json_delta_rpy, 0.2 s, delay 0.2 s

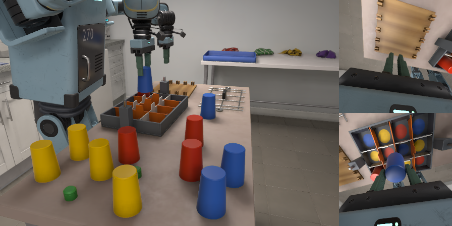R 288 -35 181, 0 0 -100, -26 -97 0, 53. L 332 334 155, 0 0 -100, -18 -98 0, 13. Base. Camera 483 -964 386, -10 92 -37, 99 10 -1

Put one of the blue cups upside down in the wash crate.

{"right": {"position": {"x": -12.0, "y": 10.3, "z": -13.1}, "grip": 0.44}}
